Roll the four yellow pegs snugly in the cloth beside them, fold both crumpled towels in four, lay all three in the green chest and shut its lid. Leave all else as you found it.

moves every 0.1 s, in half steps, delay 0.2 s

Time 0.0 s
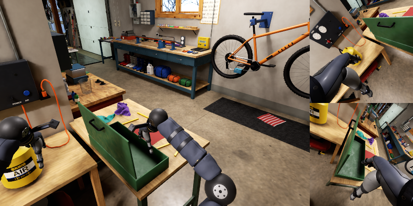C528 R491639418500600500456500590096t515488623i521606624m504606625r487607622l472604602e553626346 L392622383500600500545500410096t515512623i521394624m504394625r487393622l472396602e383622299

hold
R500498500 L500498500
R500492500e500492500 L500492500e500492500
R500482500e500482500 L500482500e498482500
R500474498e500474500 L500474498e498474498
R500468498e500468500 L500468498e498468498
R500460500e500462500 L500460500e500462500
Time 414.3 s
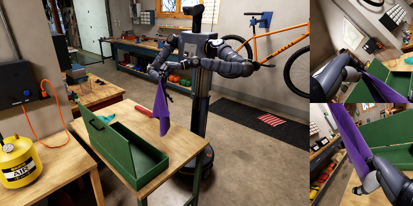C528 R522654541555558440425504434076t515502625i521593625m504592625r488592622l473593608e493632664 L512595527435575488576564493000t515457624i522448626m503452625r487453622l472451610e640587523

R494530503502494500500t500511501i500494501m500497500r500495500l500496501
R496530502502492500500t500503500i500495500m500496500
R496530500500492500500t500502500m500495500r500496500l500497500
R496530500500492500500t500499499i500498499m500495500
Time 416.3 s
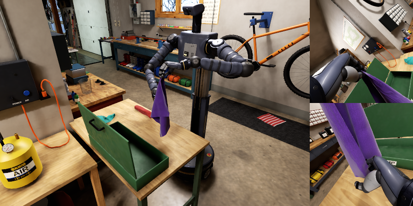C528 R519679542564562454440504420038t515520624i521574625m504573625r488574622l473576609e488624658 L512595527435575488576564493000t515457624i522448626m503452625r487453622l472451610e640587523

hold
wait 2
R496502502t500501500r500494500l500494500
R494504503t501508499i500496500m500498500
R492506505t500503500i500497500m500497500r500497500l500497500
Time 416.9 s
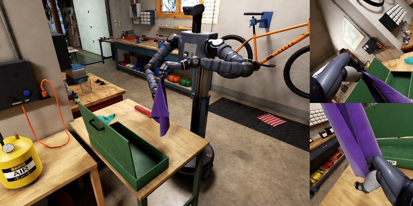C528 R519679542564562454440504420039t515520624i521574625m504574625r488572622l473574609e487624658 L512595527435575488576564493000t515457624i522448626m503452625r487453622l472451610e640587523

R492506505t500504500i500496500m500495500r500495500l500495500
Rt500502500i500496500m500495500
R498500500t500503500i500496500m500495500
Rt500503500i500496500m500496500
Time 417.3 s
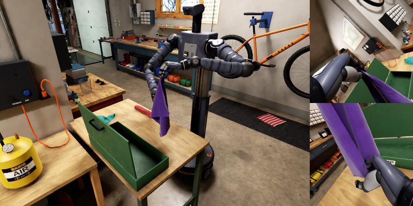C528 R517680543564562454440504420030t515525624i521569625m504569625r488567622l473569609e487623659 L512595527435575488576564493000t515457624i522448626m503452625r487453622l472451610e640587523

Rt500503500i500496500m500495500r500495500l500496500
Rt500503500i500496500m500495500
Rt500504500i500496500m500495500r500495500l500496500
Ri500495500m500495500r500495500l500496500
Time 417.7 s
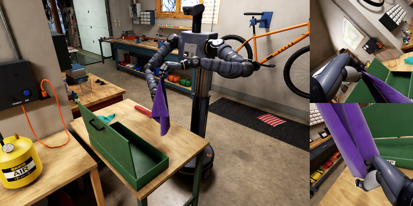C528 R517680543564562454440504420021t516528624i521564625m504563625r488562622l473565609e487623659 L512595527435575488576564493000t515457624i522448626m503452625r487453622l472451610e640587523

Rt499504500i500495500m500495500r500495500l499496500
Rt499504500i500495500m500495500r500495500l500496500
Rt500504500i500495500m500495500r500495500l500496500
Rt500504500i500495500m500495500r500495500l500495500
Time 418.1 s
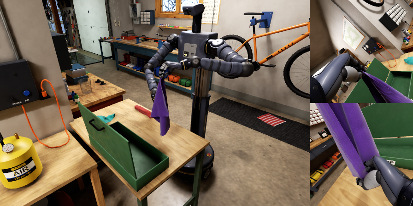C528 R517680543564562454440504420009t515533624i521558625m504556626r488555622l473559609e487623659 L512595527435575488576564493000t515457624i522448626m503452625r487453622l472451610e640587523

Rt500504500i500495500m500494500r500495500
Rt500504500i500495500m500494500r500494500l500495500
Rt500504500i500495499m500494499l500495500
Rt500505500i500494498l500495500
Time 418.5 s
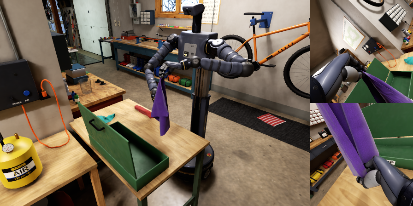C528 R517680543564562454440504420000t515537624i521553626m504550626r488550622l472555609e487623659 L512595527435575488576564493000t515457624i522448626m503452625r487453622l472451610e640587523

Rt500506500i500495499m500497499l500496500
Rt500508498m500497499
Rt502520492i499489496m501493497
Rt503532485i498483492m501490495
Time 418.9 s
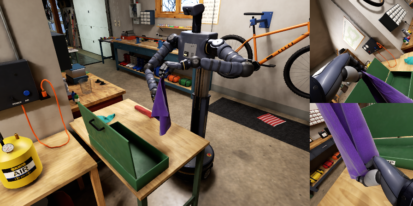C528 R517680543564562454440504420000t515537626i521551626m504549626r488547622l472549609e487623659 L512595527435575488576564493000t515457624i522448626m503452625r487453622l472451610e640587523

Rt504534483i498481491m501490494
Rm502492495
Rt503531484
hold
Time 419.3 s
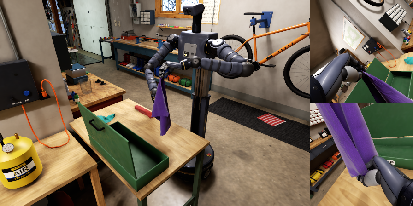C528 R517680543564562454440504420000t517541624i522551626m506546625r488547622l472549609e487623659 L512595527435575488576564493000t515457624i522448626m503452625r487453622l472451610e640587523

hold
hold
hold
hold
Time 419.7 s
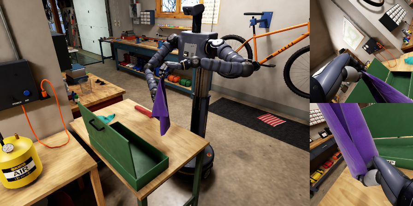C528 R517680543564562454440504420000t518541624i522551626m507547625r488547622l472549609e487623659 L512595527435575488576564493000t515457624i522448626m503452625r487453622l472451610e640587523

hold
hold
hold
hold
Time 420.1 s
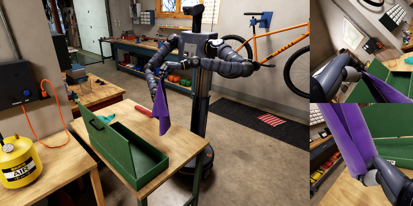C528 R517680543564562454440504420000t518541624i522551626m507547625r488547622l472549609e487623659 L512595527435575488576564493000t515457624i522448626m503452625r487453622l472451610e640587523

hold
hold
hold
hold
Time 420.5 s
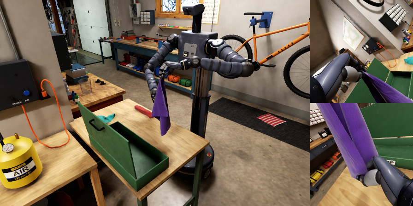C528 R517680543564562454440504420000t518541624i522551626m507547625r488547622l472549609e487623659 L512595527435575488576564493000t515457624i522448626m503452625r487453622l472451610e640587523

hold
hold
hold
hold
hold
